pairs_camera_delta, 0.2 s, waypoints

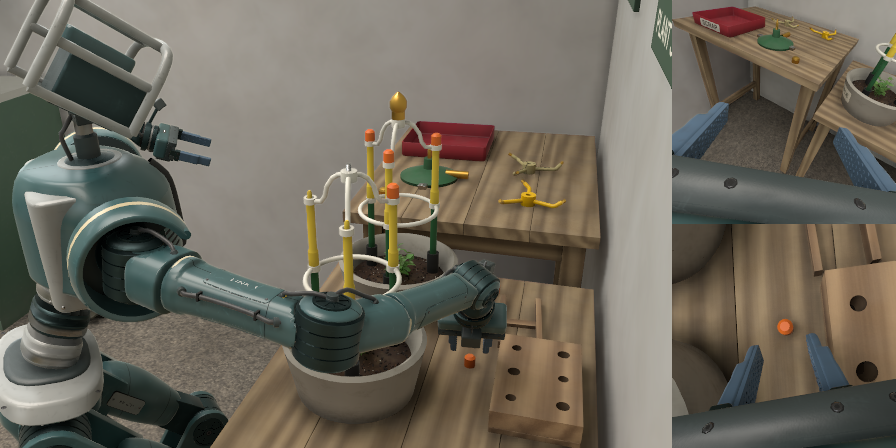R 242 218 1186, 13 59 80, 98 5 -19, 46. L -322 -180 1617, 93 21 29, 16 49 -86, 110. Base. Camera 776, -4 -91 -42

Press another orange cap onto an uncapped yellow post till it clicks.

R: position x=+0 y=+0 z=+0 rotation rx=+0.0 ry=+0.0 rz=+0.0 | L: position x=+0 y=+0 z=+0 | base forward=+0 left=+0 turn_left=+0.0
